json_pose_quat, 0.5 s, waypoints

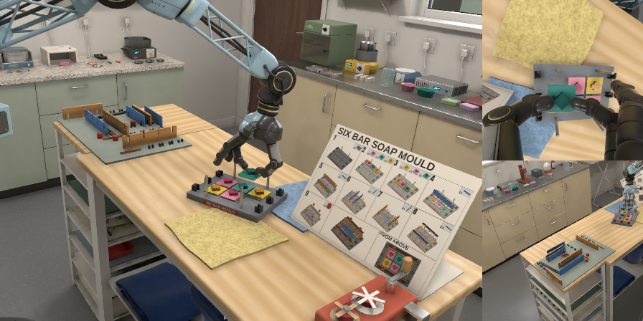R 587 -586 124, -14 14 -98, 0 99 14, 26, tips 0 -26 158, 30 95 176, 0 23 161, -30 95 176. Camera -442 -1201 681, 77 49 -40, 55 -83 5
{"arm": {"position": [0.587, -0.586, 0.124], "rotation": [0.071, 0.006, -0.995, -0.068], "gripper": 0.026, "thumb": [0.000, -0.026, 0.158], "index": [0.030, 0.095, 0.176], "middle": [0.000, 0.023, 0.161], "ring": [-0.030, 0.095, 0.176]}}

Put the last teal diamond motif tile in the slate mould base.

{"arm": {"position": [0.585, -0.593, 0.116], "rotation": [0.071, 0.005, -0.995, -0.065], "gripper": 0.011, "thumb": [0.000, -0.019, 0.155], "middle": [0.000, 0.010, 0.154]}}
